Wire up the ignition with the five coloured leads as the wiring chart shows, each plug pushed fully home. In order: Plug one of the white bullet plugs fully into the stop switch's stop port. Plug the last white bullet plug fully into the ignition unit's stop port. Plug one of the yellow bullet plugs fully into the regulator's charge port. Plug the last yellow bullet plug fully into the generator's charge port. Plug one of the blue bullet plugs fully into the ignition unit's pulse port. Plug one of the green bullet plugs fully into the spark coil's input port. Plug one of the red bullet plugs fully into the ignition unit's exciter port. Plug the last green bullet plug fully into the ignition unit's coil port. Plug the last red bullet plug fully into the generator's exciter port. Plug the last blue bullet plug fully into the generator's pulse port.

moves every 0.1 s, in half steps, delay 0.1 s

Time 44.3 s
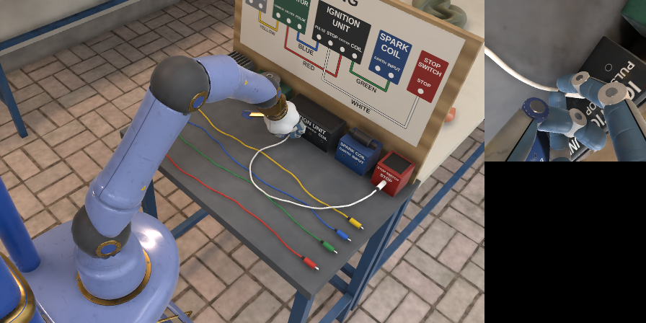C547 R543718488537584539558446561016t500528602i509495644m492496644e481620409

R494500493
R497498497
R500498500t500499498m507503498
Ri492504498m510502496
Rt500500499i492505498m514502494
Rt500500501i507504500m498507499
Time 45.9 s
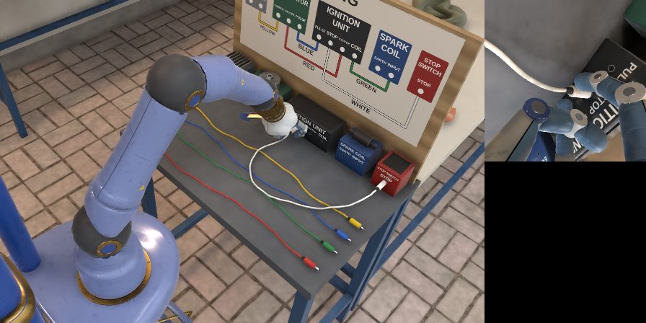C547 R542718487537584540558446561029t500528600i517510647m483510647e479618408

Rt500500502
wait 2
R498500499t500500501
R493502498
R493502498
R493502498
hold
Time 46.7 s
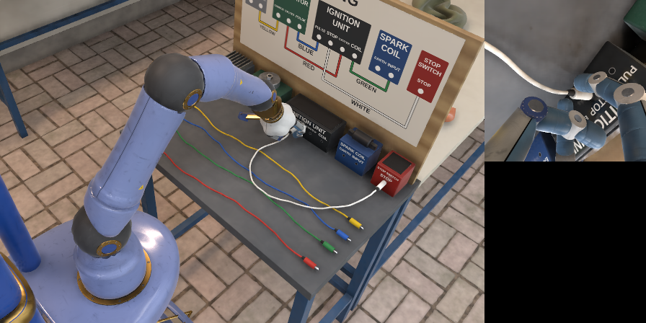C547 R541718487537584540558445561029t500528603i517509647m483510647e479618408

hold
hold
Ri491495499m509495499
hold
Ri490494498m510494498
Ri493496498m508495497
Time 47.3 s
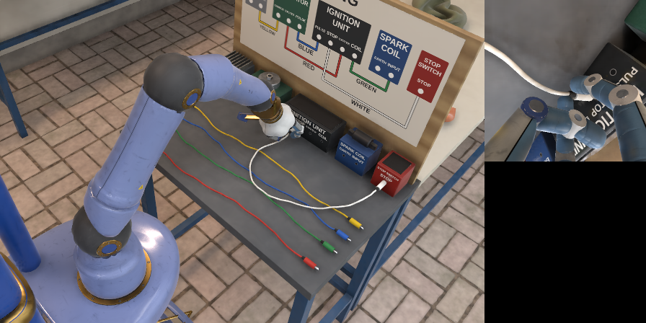C547 R541718487537584540558445561020t500528603i511506646m489507647e478618408

Ri489494496m512493495
Ri487494494m514493493
Rt500500498i485494491m515494491
Rt500500497i483495490m517495490
Ri482496490m518496490
Ri482497490m519498490
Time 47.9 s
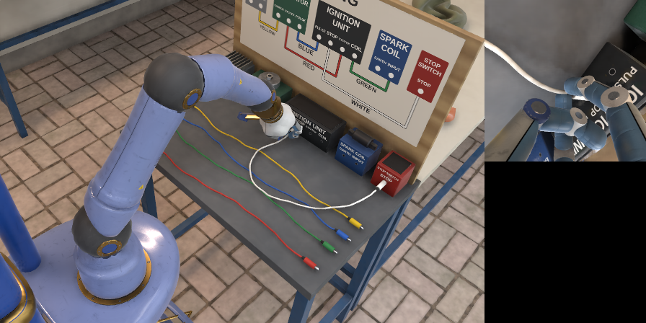C547 R541718487537584540558445561015t500528600i508503647m491503647e478618408

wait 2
R501498498
R506496498
R509496502
R510498506
R511498510
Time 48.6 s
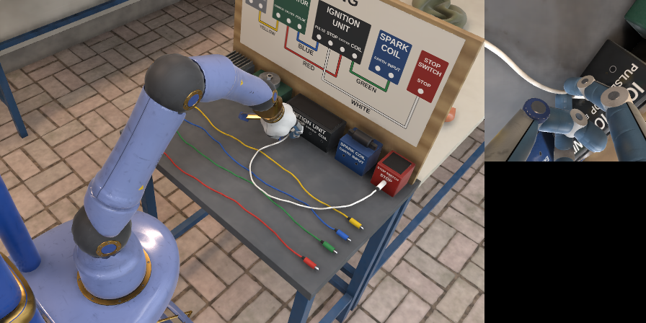C547 R542718487537584540558446561014t500528600i508502646m492502646e479618408

R512498513
R512498513
R514498513i494505499m508507498
R514498513t500500501m510509497
R512498513m511509497
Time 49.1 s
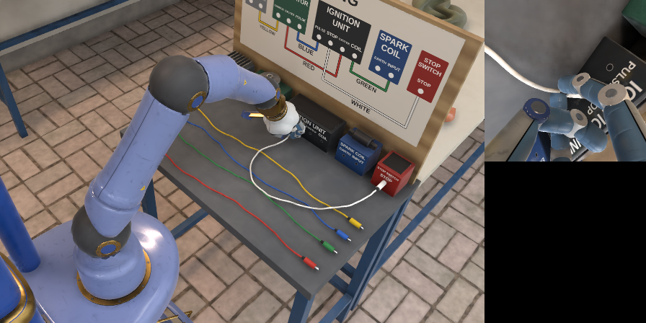C547 R543718488537584539558446561016t500528600i509495644m492496644e481619409

R510498514t500500502m511509497
R507498511i493507500m511509498
R503498505
R498498501
R493500496
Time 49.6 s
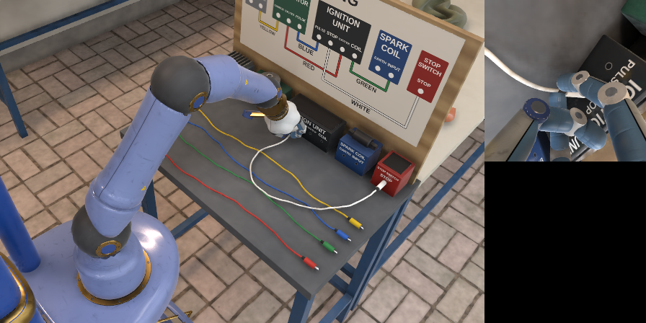C547 R544718488537584539558446561016t500528602i510494644m492495643e481620409

R492500494
R495498497t500500498m505504499
R498498501i493502498m507504498
Rt500500499i493502498m511503496
Rt500500501i493503498m514503494
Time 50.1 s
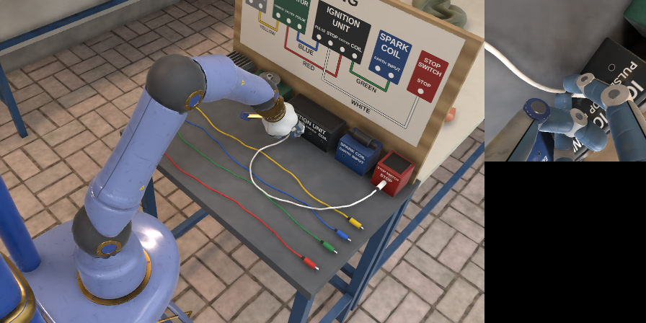C547 R542718487537584540558446561015t500528600i510501647m492502646e479618408

Ri507504500m498508499
Rt500500502i507504500m495508500
Ri507504499m494506499
Ri508504499m492504499
Rt500500498i503502500m490502500
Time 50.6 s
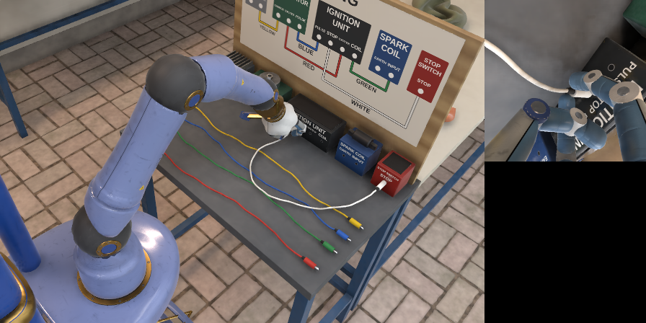C547 R542718487537584540558446561023t500528602i517505646m490508645e479618408

Ri499502501m494501502
Ri497502501m498500503
Ri497502500
hold
Rt500500501m501500500
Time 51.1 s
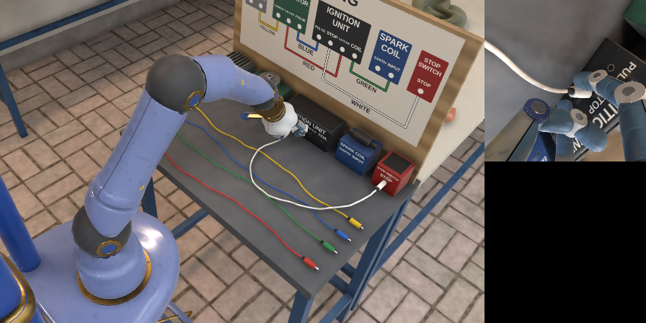C547 R542718487537584540558446561029t500528600i517509646m482510646e479618408

Rm501500500
Rt500500502
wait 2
R498500499
R495500497
R493498498
R494498500
R496500499
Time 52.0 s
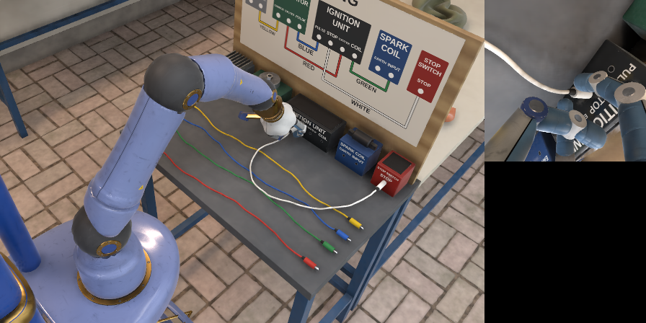C547 R541717487537584540558445561029t500528602i517509646m483510646e479618408

hold
hold
hold
Ri491496499m509495499
hold
Ri491495499m509495498
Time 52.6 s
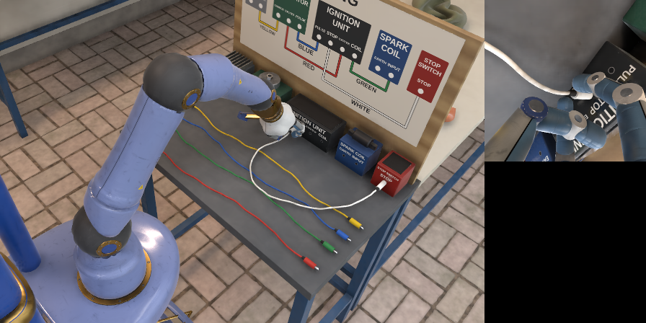C547 R541718487537584540558445561023t500528602i513507646m487507646e478618408

Ri492496498m507496498
Ri489494497m510495497
Ri488494496m512495496
Ri486494493m514495494
Rt500500498i483493490m517495490
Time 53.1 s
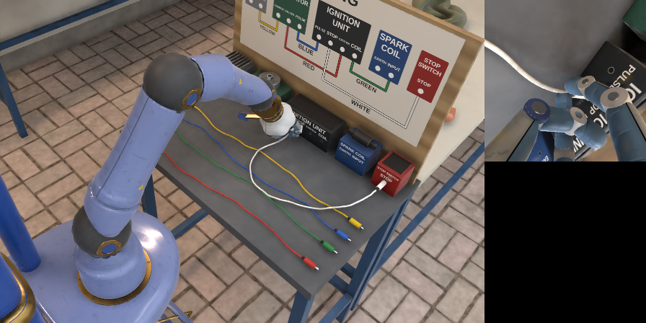C547 R541717487537584540558445561015t500528601i508503647m492502647e478618408

Rt500500497i483495490m518496490
Ri482496490m519498490
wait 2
R505500503
R512502505
R515502509
R513500511
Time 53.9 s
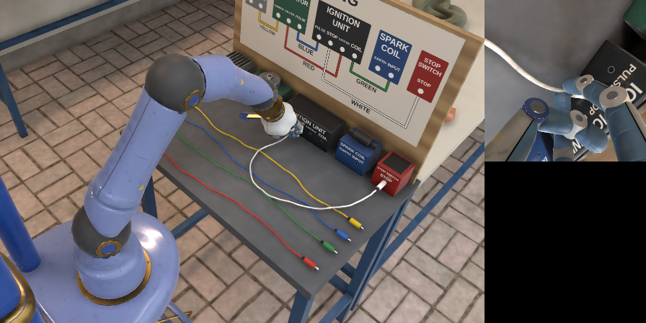C547 R542718487537584540558446561014t500528599i509500647m492500646e479618408

R513500511t500500502i491504495m507505496e513506503
R514500513t500499500m509510496e513508503
R514500513m509510496e510506506
R514498513m510509497e508506506
Ri491507498e505504505
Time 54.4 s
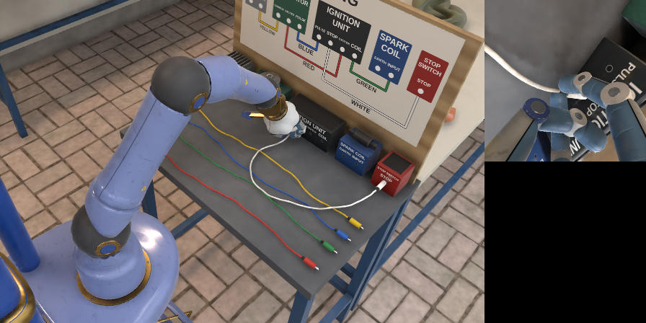C547 R543718488537584539558446561015t500527600i509496643m492496642e481620409

Ri491507498m511509500
R503498505
R498498501
R495500497
R492500494
